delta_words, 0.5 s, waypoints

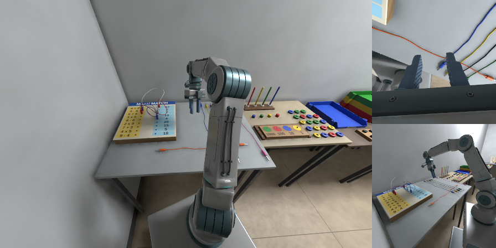R 52 431 571, 3 91 -42, 83 22 52, 36. Base. Head -23 43. Camera 587, 0 68 73, 100 0 0

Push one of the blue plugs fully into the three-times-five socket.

R right 78 down 57 near 125 tipnear 20 cw 25 tipright 19 B500500500
